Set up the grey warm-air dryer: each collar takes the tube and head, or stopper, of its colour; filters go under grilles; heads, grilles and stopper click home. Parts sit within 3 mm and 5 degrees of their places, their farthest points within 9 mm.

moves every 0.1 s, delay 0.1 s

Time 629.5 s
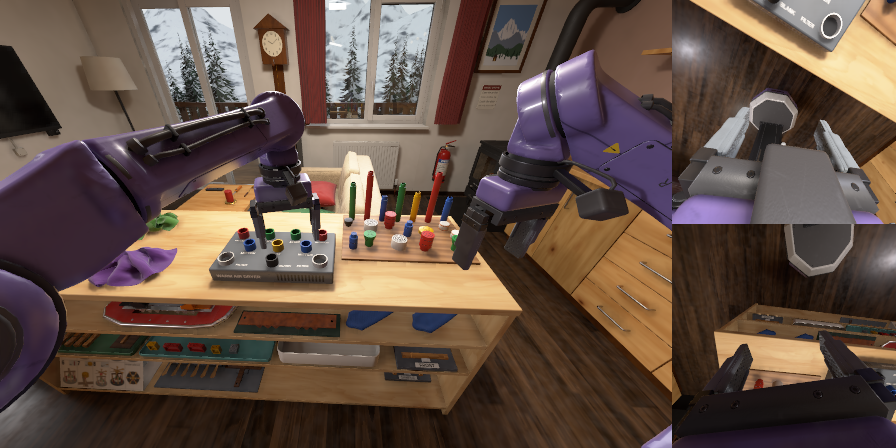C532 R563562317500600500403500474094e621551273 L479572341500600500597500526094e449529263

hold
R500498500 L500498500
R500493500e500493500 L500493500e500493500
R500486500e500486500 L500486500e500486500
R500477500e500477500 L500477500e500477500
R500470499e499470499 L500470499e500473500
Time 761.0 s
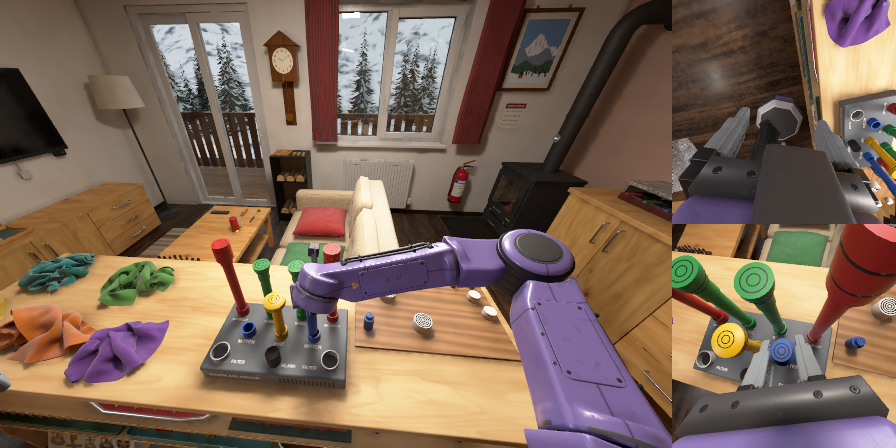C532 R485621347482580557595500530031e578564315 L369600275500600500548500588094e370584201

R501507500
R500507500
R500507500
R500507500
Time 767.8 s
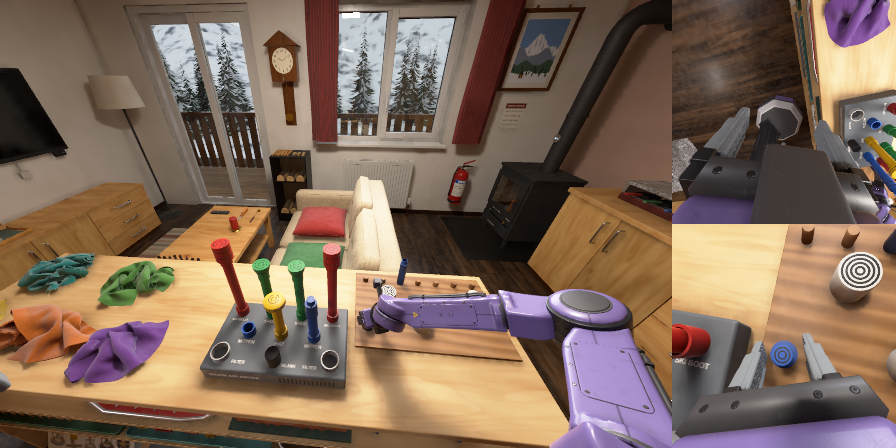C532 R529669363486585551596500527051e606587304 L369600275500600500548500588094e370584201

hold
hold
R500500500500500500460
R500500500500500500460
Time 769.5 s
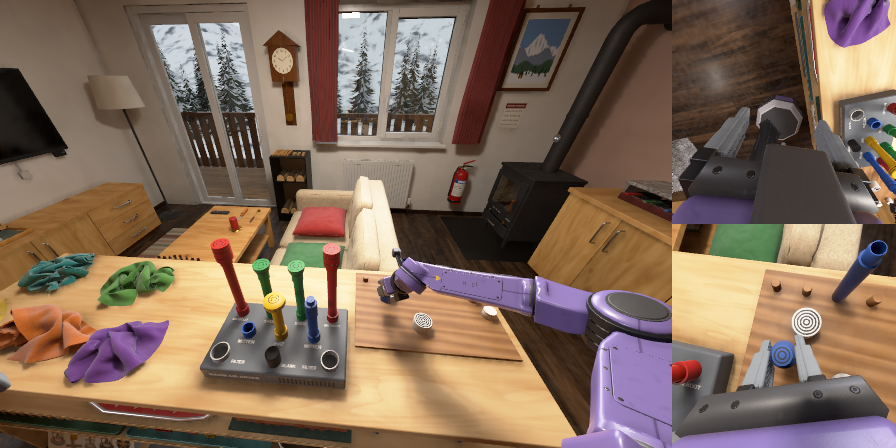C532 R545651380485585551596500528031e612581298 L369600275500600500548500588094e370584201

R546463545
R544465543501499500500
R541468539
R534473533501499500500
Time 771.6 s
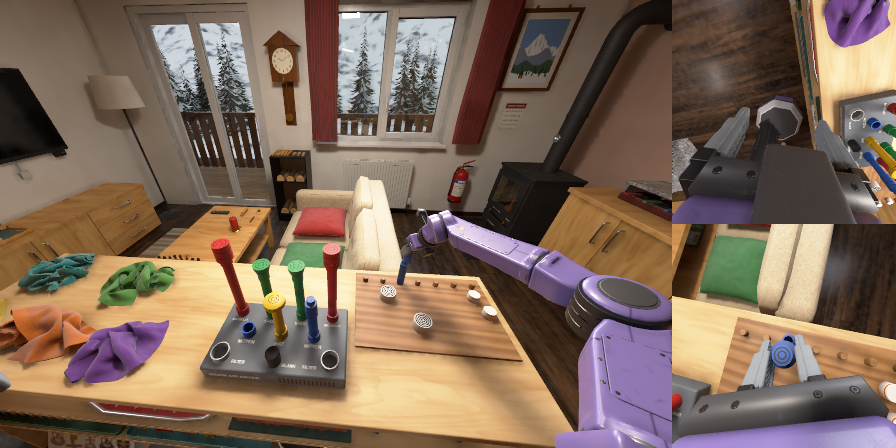C532 R567634407484585551595500530031e607577302 L369600275500600500548500588094e370584201

R499511509
R500510504
R501510501
R501510500
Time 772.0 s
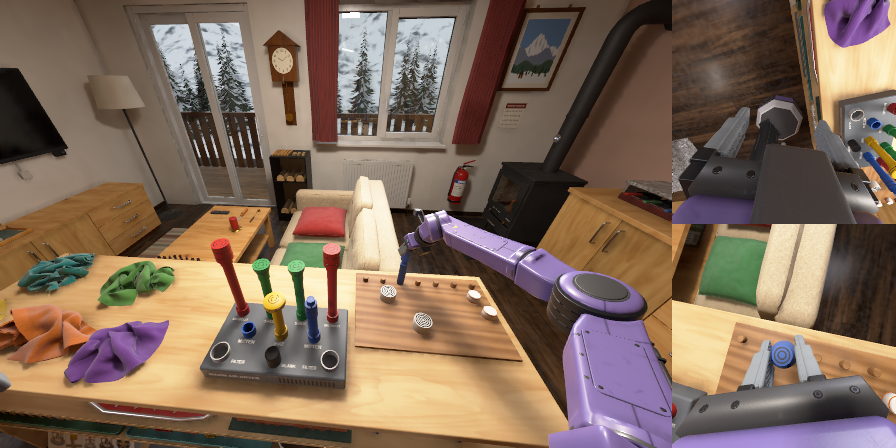C532 R567637411484585550595500531031e603578305 L369600275500600500548500588094e370584201

R501512500
R501515501499501499500
R502517501498501499500
R502520501
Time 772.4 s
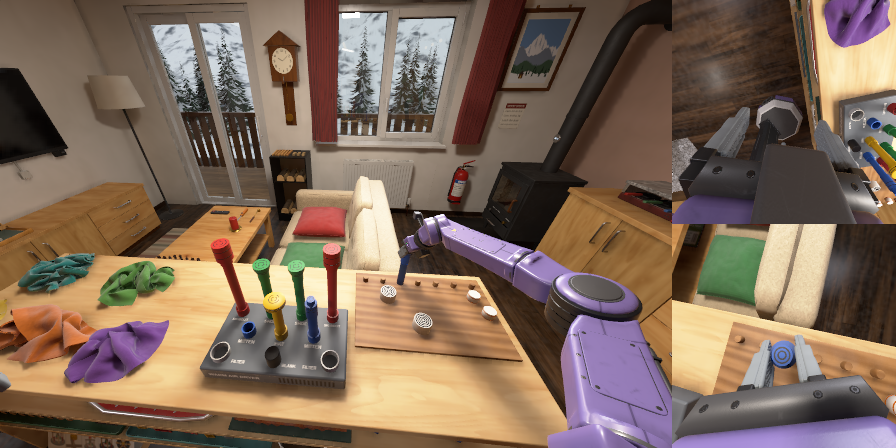C532 R567640412484585551595500530031e603579306 L369600275500600500548500588094e370584201

R503524501497500499500
R504527502
R504527502
hold
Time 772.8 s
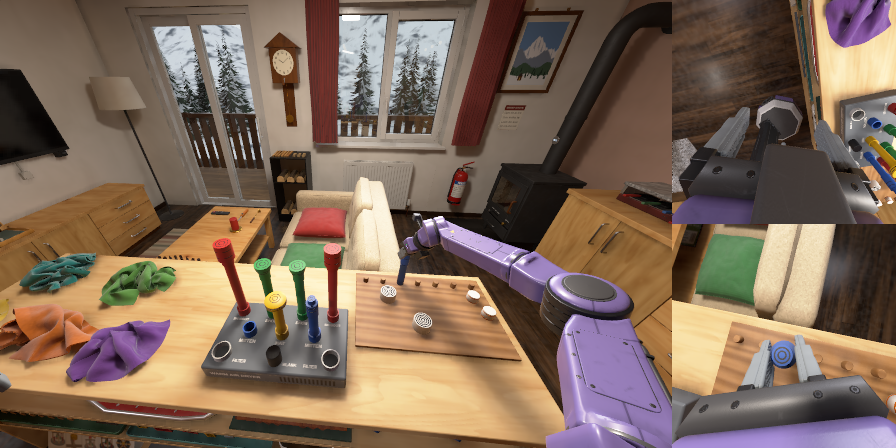C532 R568641413484585551595500530031e603580308 L369600276500600500548500588094e371584203

hold
hold
hold
R502512501498500499500
R500501500499500500500e505502497
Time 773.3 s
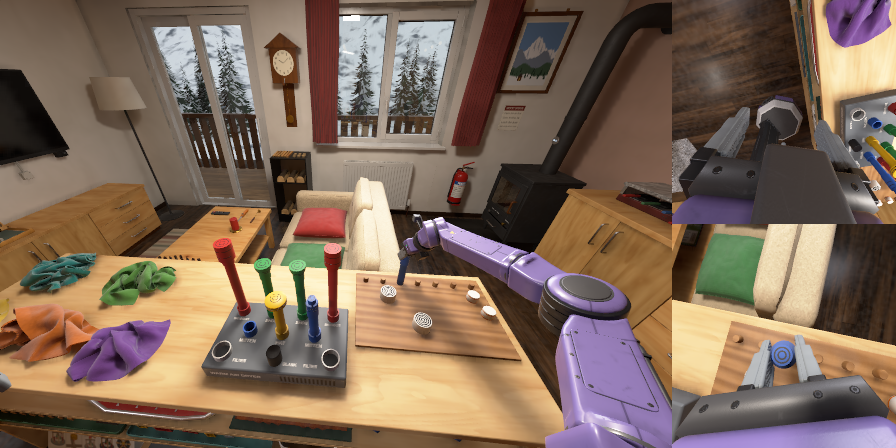C532 R568642414484585551595500530031e602581309 L369601276500600500548500588094e371584203

R500487500e506497495
R499474499e505492496
R494465494500499500500
R486462485
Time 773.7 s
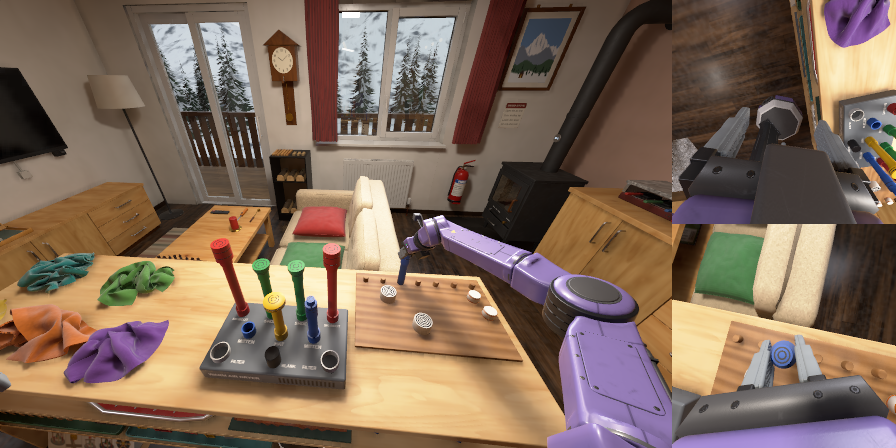C533 R567642411484585550595500530031e603580305 L369600275500600500548500588094e370584201

R474468472501497500500
R464474462500496500500
R456480453500495500500
R450484446500495500500
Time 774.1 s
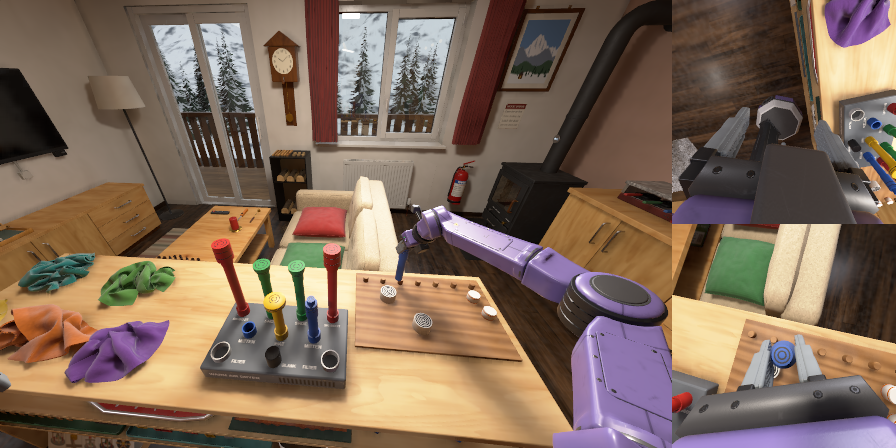C532 R561630406483585550595500532031e607576303 L369600276500600500548500588094e371584201

R447486441500495500500
R446487439500495500500
R446489438499494500500
R447490439499494500500
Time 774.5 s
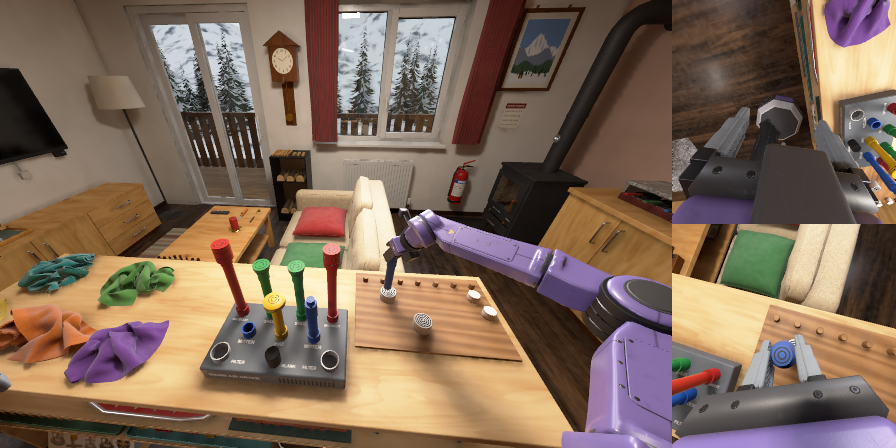C532 R546625389481584550593499537031e611573298 L369600275500600500548500588094e370584201

R448491439499494500500
R447491439499494501500
R446491439500495501500
R445491439500495500500
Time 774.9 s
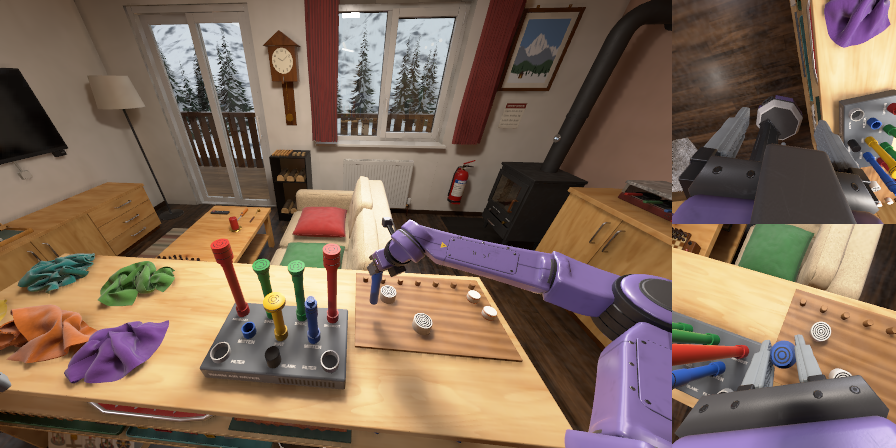C532 R530622371478585548591500542031e612571297 L369600275500600500548500588094e370584201

R444491442500495500500
R442491444499494500500e474487519
R440491446499494500500
R438490449500494500500
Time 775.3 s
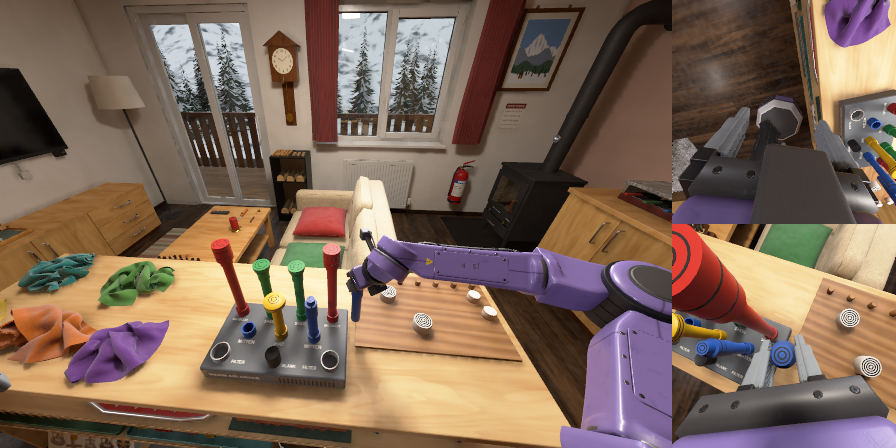C532 R516620355476585547589500546031e607567301 L369600275500600500548500588094e370584201

R435490453500494500500
R433490457500494501500
R429491463500494501500
R426492470500494501500
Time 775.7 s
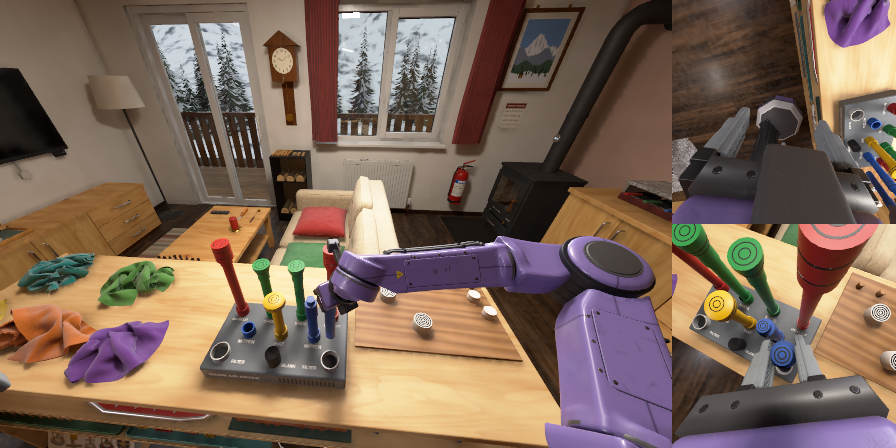C532 R494617339473585546585499552031e593561308 L369600275500600500548500588094e370584201

R423494480500494500500
R422497490500494500500
R422500502500494501500
R423504513500494501500
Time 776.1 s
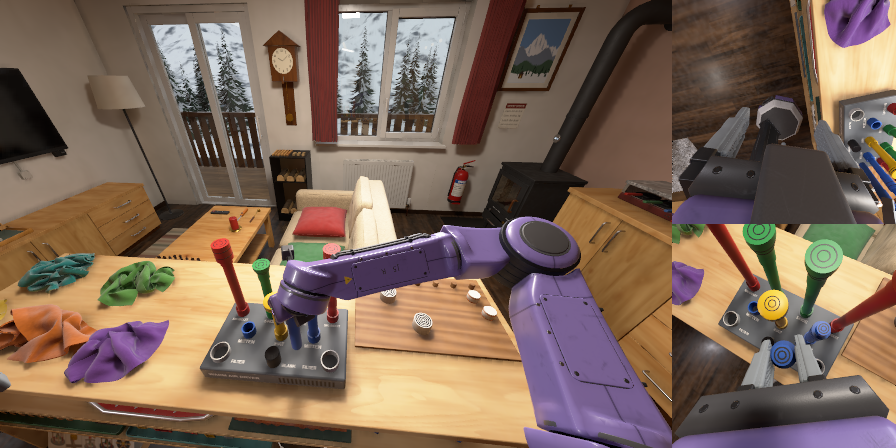C532 R472614331470585544582499557031e571557314 L369600275500600500548500588094e370584201

R426507525500494501500
R431511534500494501500
R440514540500495501500
R450516542501496501500
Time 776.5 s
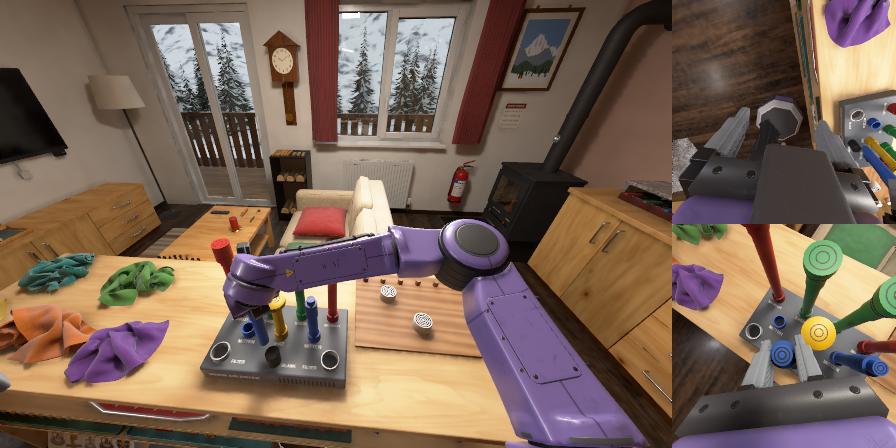C532 R452616335468585542579499561031e551560315 L369600275500600500548500588094e370584201

R464515538501497501500
R476513531
R487508521
hold
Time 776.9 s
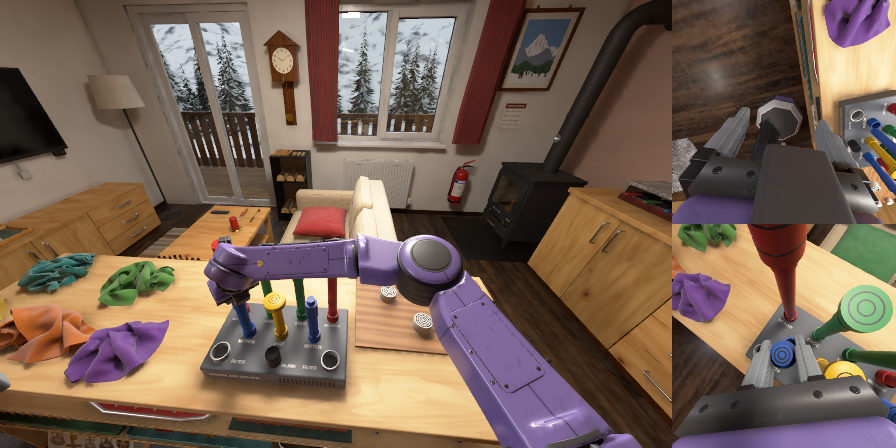C532 R436621347466585540576500565031e538567314 L369600275500600500548500588094e371584201

hold
hold
R501500501500499500500
hold
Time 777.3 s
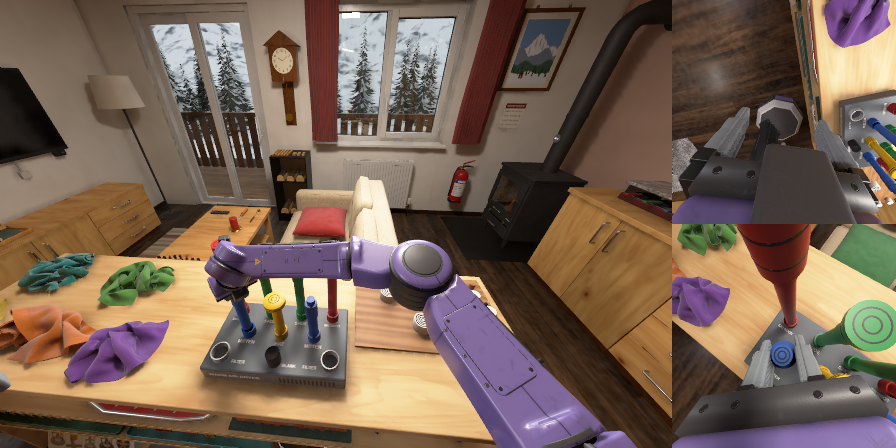C532 R434622350465585540576500565031e536568313 L369600275500600500548500588094e370584201

hold
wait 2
R500501500
R500503500
R501505500
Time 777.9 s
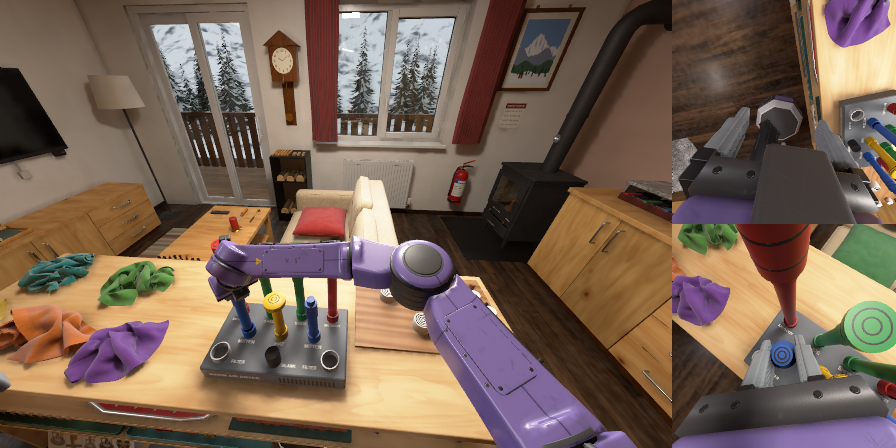C532 R434622350465585540575500566031e536569314 L369600275500600500548500588094e370584201

R501506500
R501507500
R501507500
R500508500
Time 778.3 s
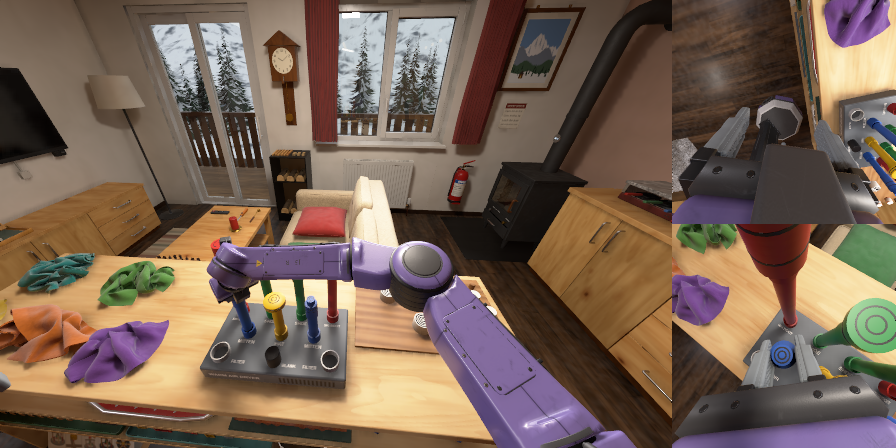C532 R434624350465585540575500566031e536569314 L369600275500600500548500588094e370584201

R500508500
R500508500
R500507500
R501507500
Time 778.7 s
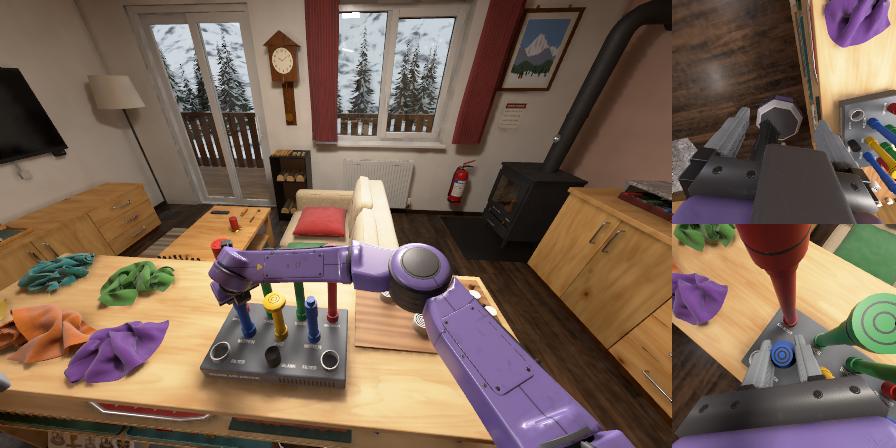C532 R434626350465585540575500566031e536571314 L369600275500600500548500588094e370584201

R501507500
R501507500
R500507500
R500507500
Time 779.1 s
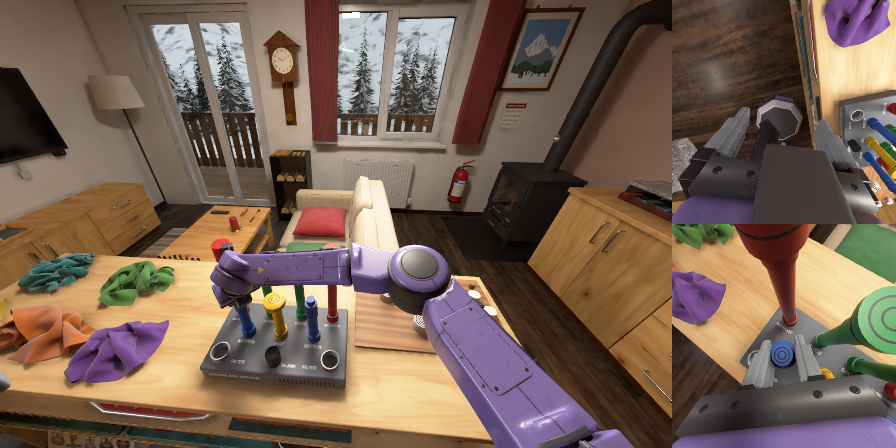C532 R434628350465585540575500566031e536572314 L369600275500600500548500588094e370584201

R500507500
R500508500
R500508500
R500506500
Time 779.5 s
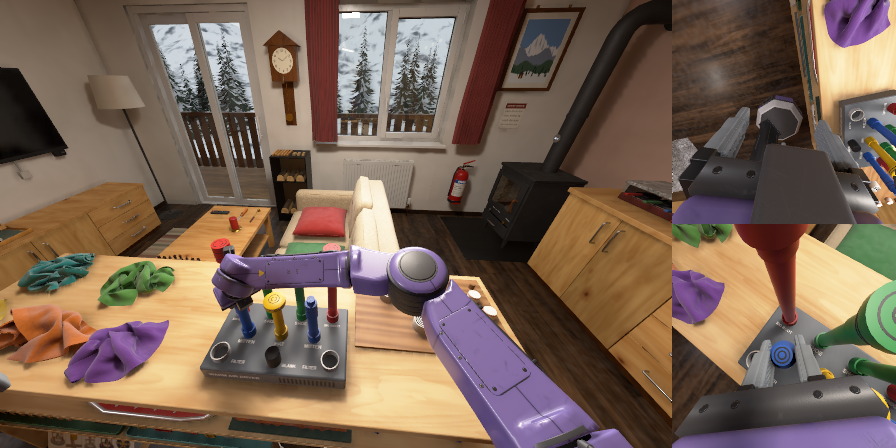C532 R434631350465585540575500566031e536573314 L369600275500600500548500588094e370584201

hold
R500503500
R500500500
hold
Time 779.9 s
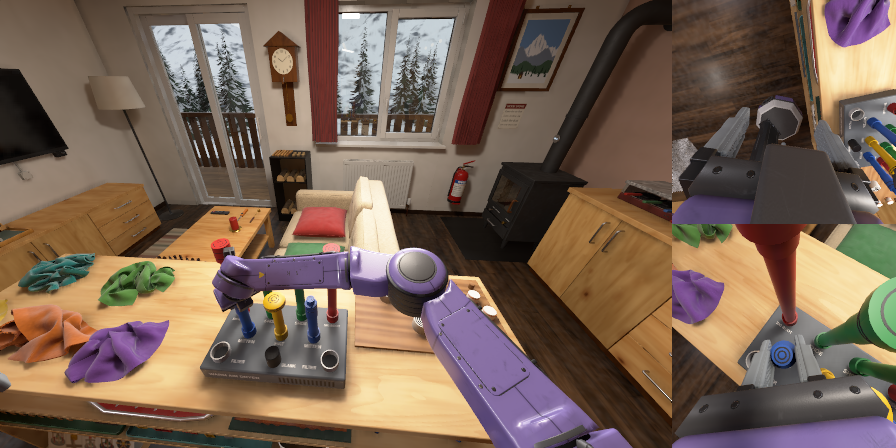C532 R434631351465584540575500566031e535573315 L369600276500600500548500588094e370584201

R500499500
hold
hold
R500499499500500500528
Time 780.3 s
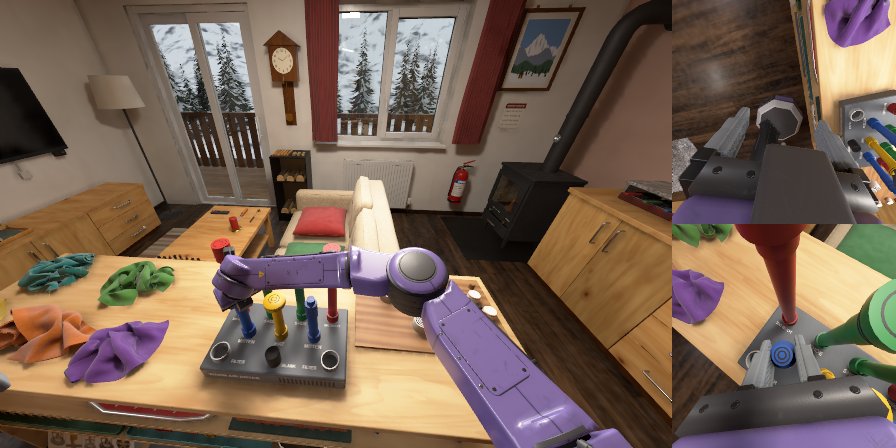C532 R434631350465585540575500566031e536573314 L369600275500600500548500588094e370584201

hold
hold
R501500500
R501499500
R503491497
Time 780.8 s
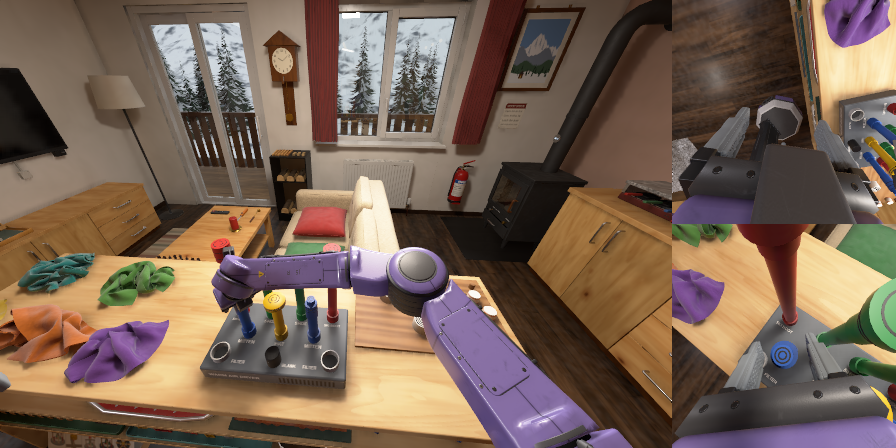C532 R434631350465585540575500566059e536573314 L369600275500600500548500588094e370584201

R506481494
R509470490
R513463488
R519464487500501500500
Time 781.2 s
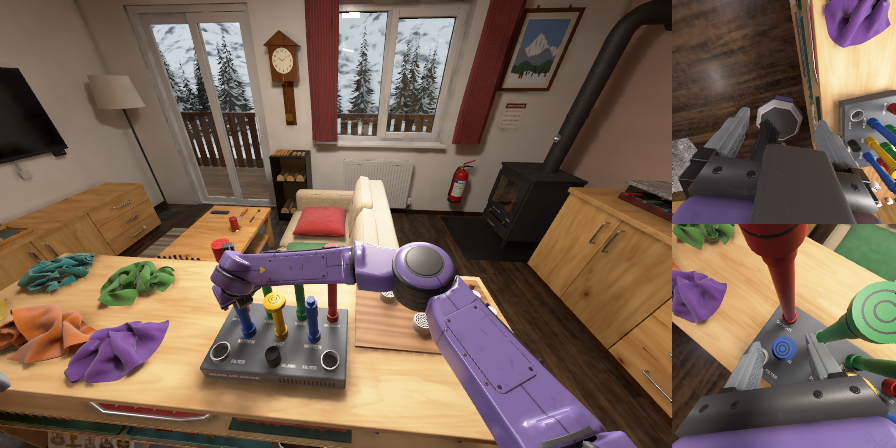C532 R436625348465585540575500566059e537570314 L369600275500600500548500588094e370584201

R528470488500502500500
R542479488500504500500
R556485489499505500500
R569490490499506499500
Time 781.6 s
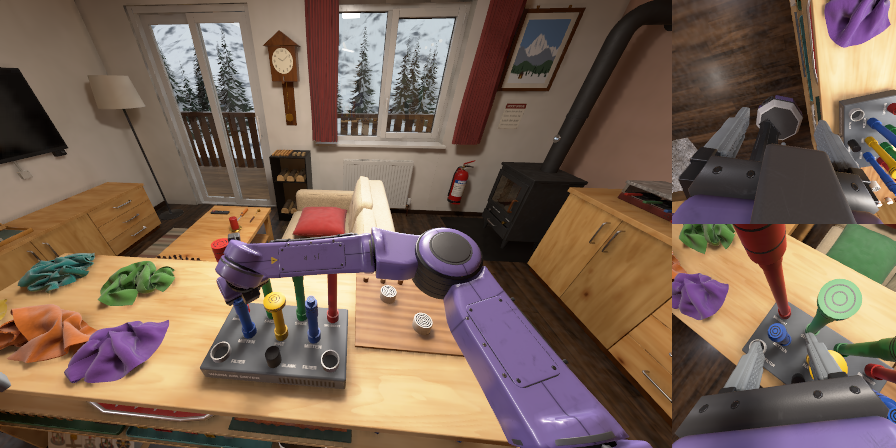C532 R445616345466584541577500564059e545564315 L369600275500600500548500588094e371584201

R576494492499507499500
R579499494499507499500
R580502496499508499500
R580505499499508499500
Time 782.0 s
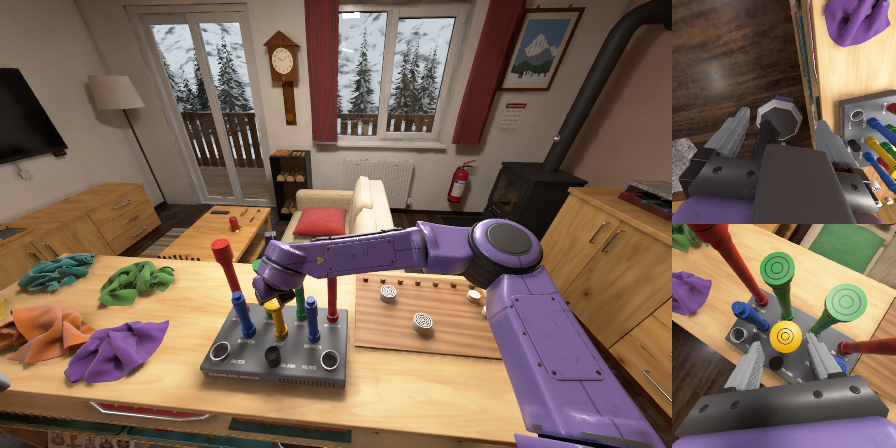C532 R466614342469585543581500559059e565560316 L369600275500600500548500588094e370584201

R580507501499508499500e571508483
R580510505498508499500
R580513509498509499500
R579515513498509499500
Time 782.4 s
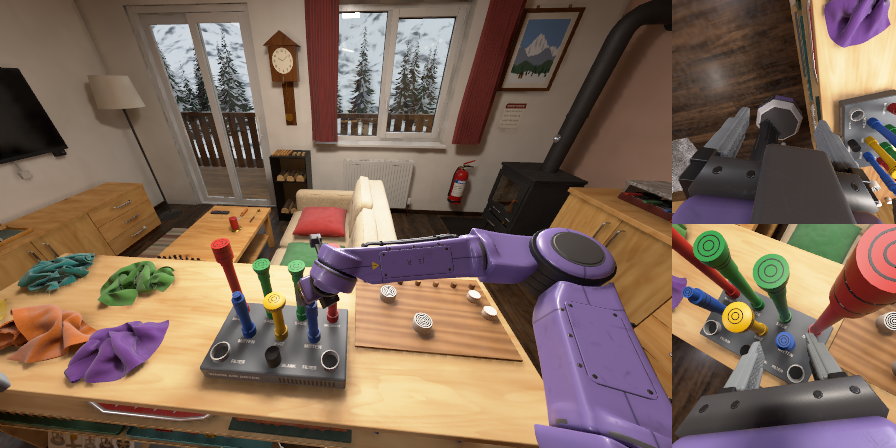C532 R490616343473585545585500552059e586561311 L369600275500600500548500588094e370584201

R578517515498510498500
R576519518498510498500
R575521521499510498500
R574523523499510499500
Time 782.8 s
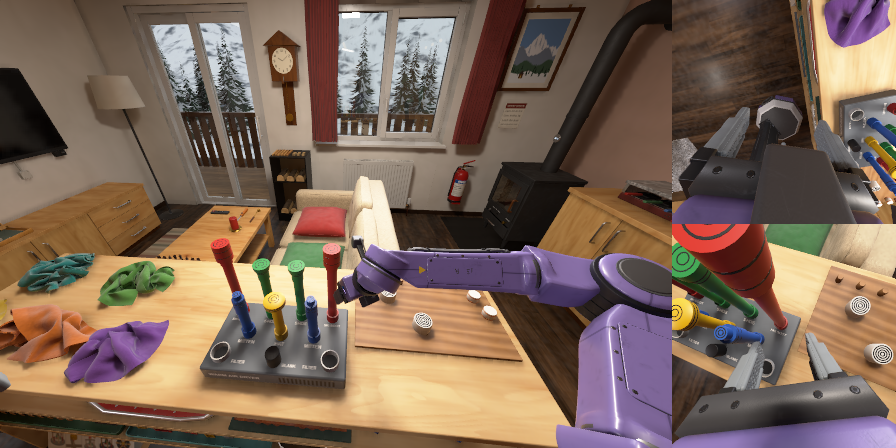C532 R513621348478586545590500543059e605566302 L369600275500600500548500588094e370584201

R573524524499510499500
R573525525498510499500
R573526525498510499500
R572526525498510499500
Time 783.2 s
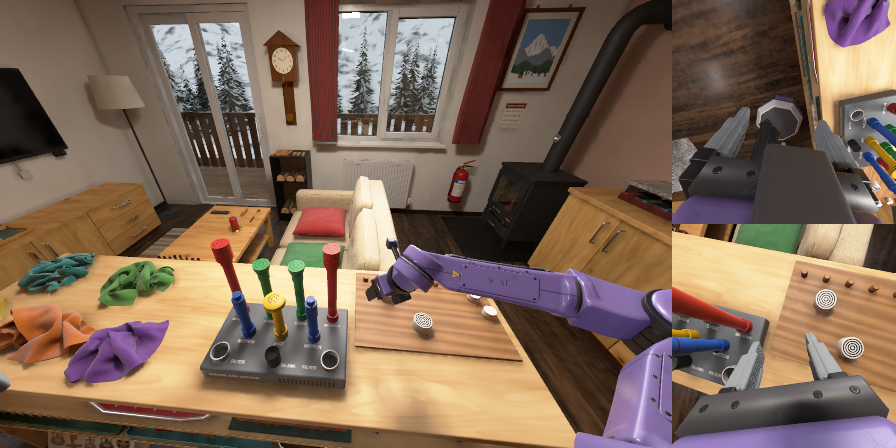C532 R535628355483587546594500534059e617573291 L369600275500600500548500588094e370584201

R572526526499510499500
R571527526499510499500
R571527526499510499500
R571527526499510499500
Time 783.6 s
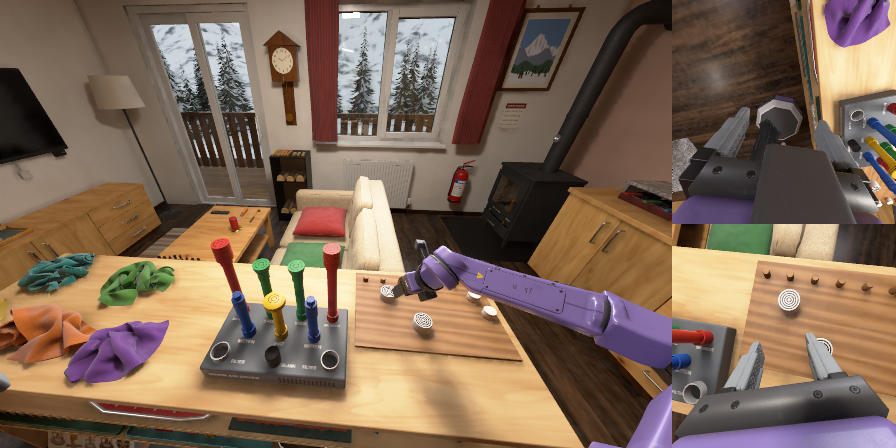C532 R557636363488588546597500524059e624579282 L369600275500600500548500588094e370584201

R571527526499510499500
R571527526499510499500
R571526526499510499500
R571526525499509500500
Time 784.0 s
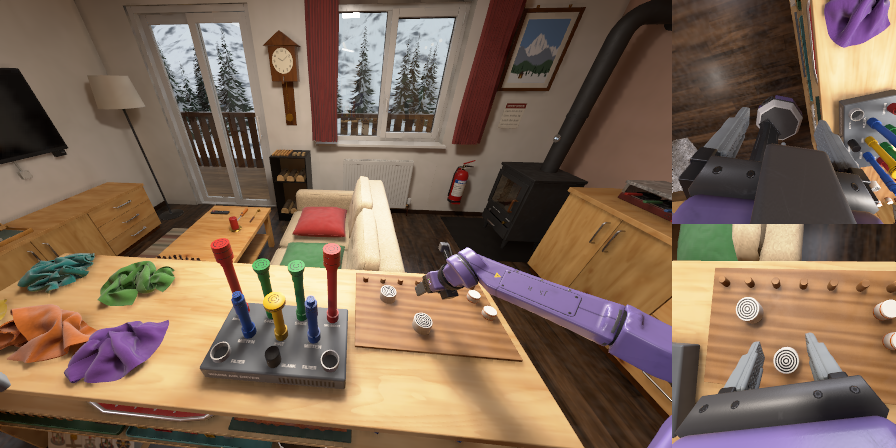C532 R578644371493589546599500514059e627582277 L369600275500600500548500588094e370584201

R571526525499510500500
R571526526500510500500
R571526526500510499500
R571526526500510499500
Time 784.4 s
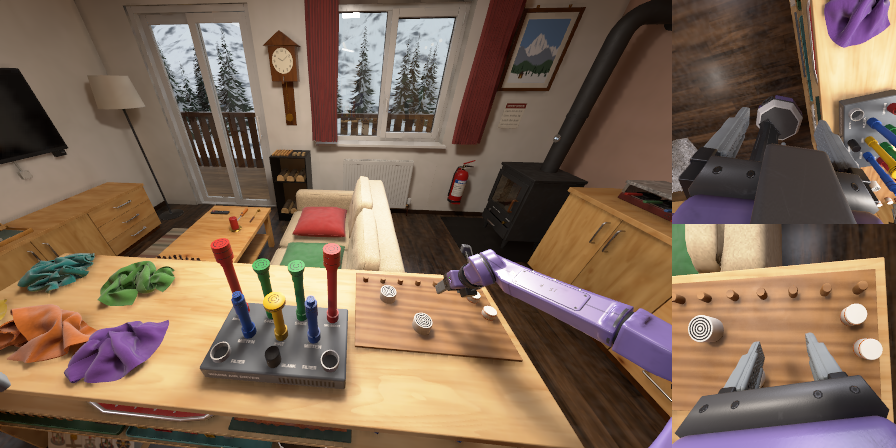C532 R599652379497589545600501504059e627583277 L369600275500600500548500588094e370584201

R570525526500509499500
R566523524500509499500
R559520522501508500500
R547516518501507500500
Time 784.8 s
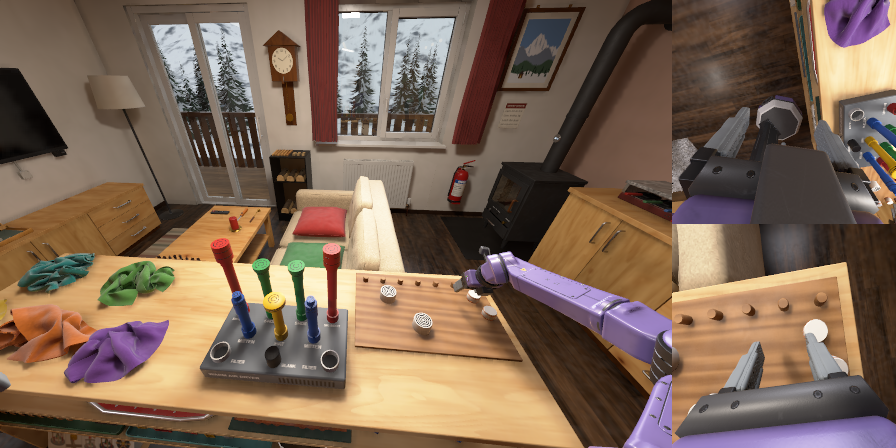C532 R620660387502589545600500495059e624582282 L369600275500600500548500588094e370584201

R535512513501505500500
R521507509
Re496505505
R504501502500501499500
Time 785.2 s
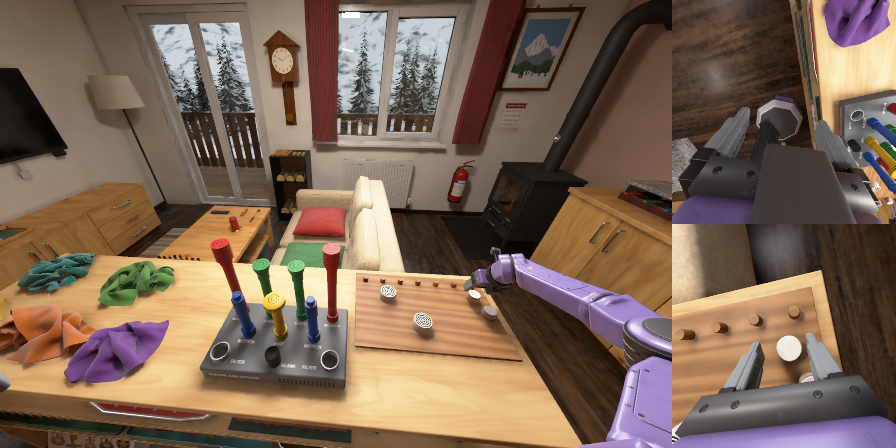C532 R631664391504589545599501490059e620583288 L369600275500600500548500588094e370584201

hold
hold
hold
hold
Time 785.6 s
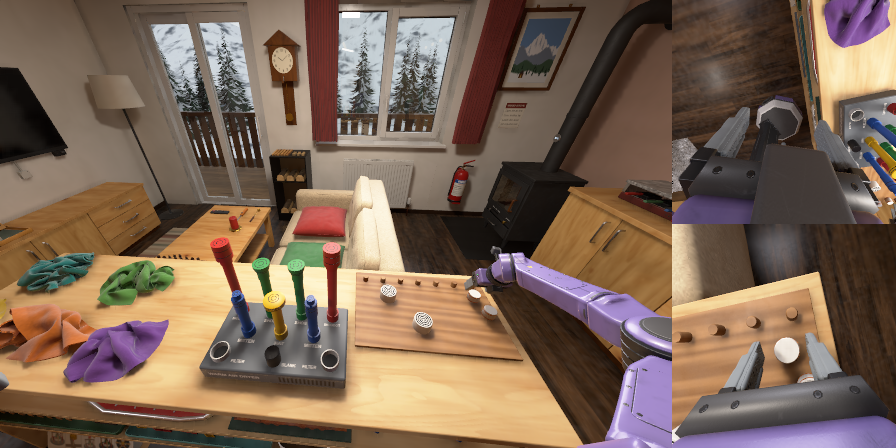C532 R631663391505589545599500489059e620583288 L369599275500600500548500588094e370583201

R500508500
R501515501
R502521501
R502520501
R501515500
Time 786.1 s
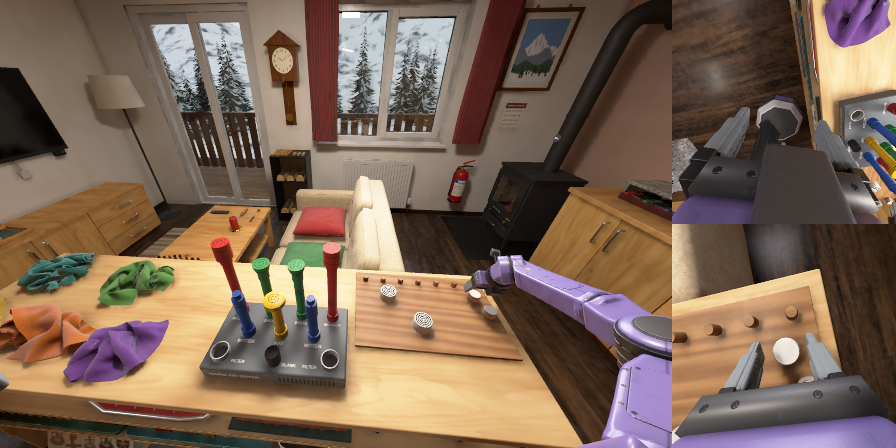C532 R631665391505589545599500489059e619584290 L369599275500600500548500588094e370583201

hold
hold
hold
hold
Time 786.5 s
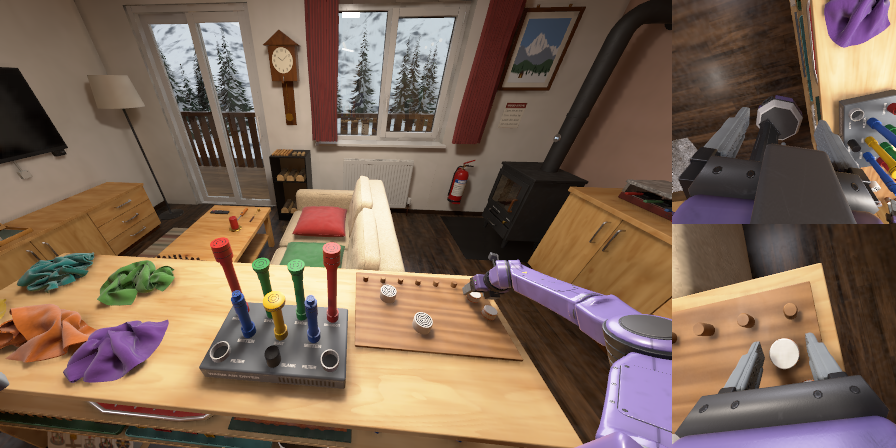C532 R632670391505589545599500489059e618585291 L369599275500600500548500588094e370583201

R500500500500500500478
hold
R500500500
hold
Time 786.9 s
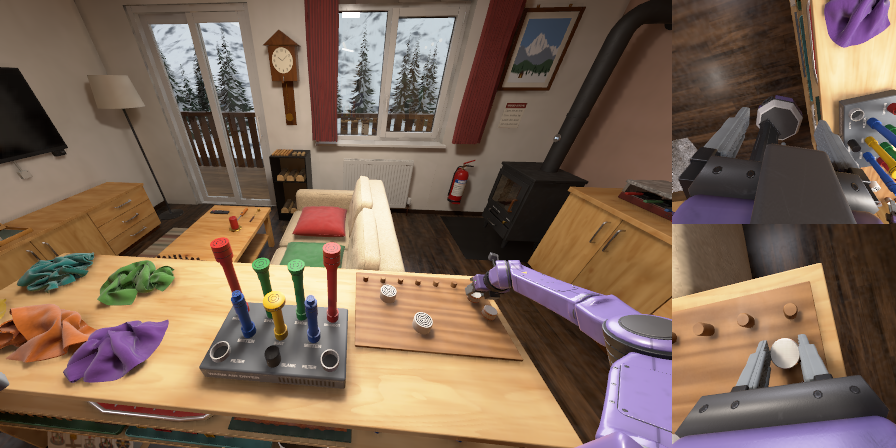C532 R632670391505589545599500489040e618585291 L369599275500600500548500588094e370583201

hold
R500500500500500500497
R500499500
R499492500
R496485498
R486480493500498500500
R473480486500497500500
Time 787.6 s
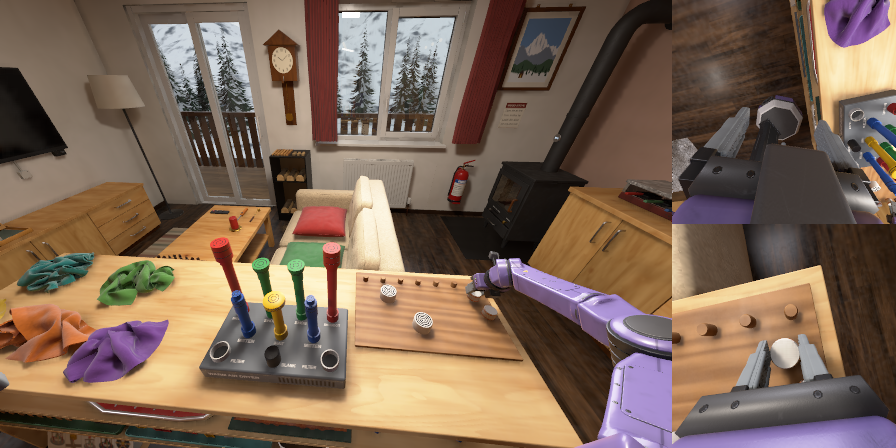C532 R631668391505589545599500489040e619585290 L369599275500600500548500588094e370583201

R456481478500496500500
R444483471500495500500
R435485467500495501500
R431485465500494501500
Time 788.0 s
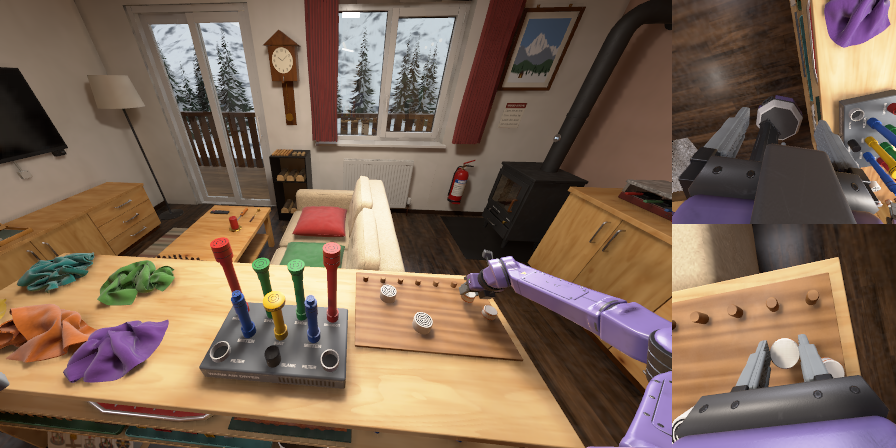C532 R619662385504589545600499493040e624583283 L369599275500600500548500588094e370583201

R429486464500494501500
R429487463500494500500
R428488462500494500500
R428489463500494500500
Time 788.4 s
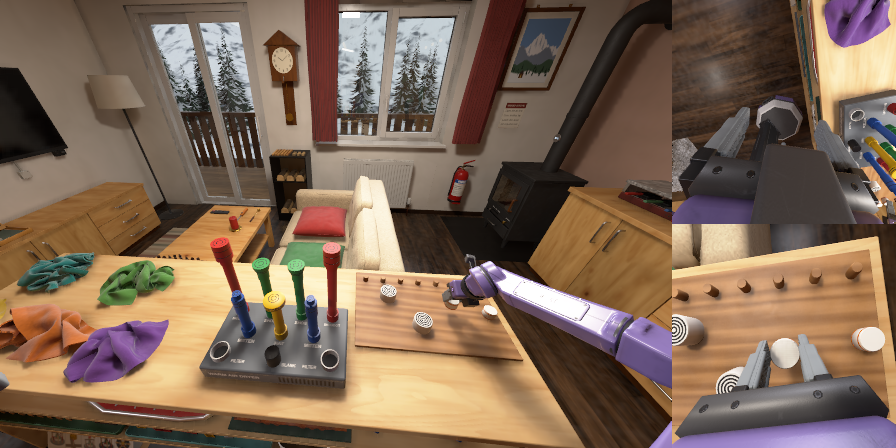C532 R598658374501589546600500499040e628584275 L369599275500600500548500588094e370583201

R428489463500493500500
R429490463499494501500
R429491462499493501500
R429492462499494501500
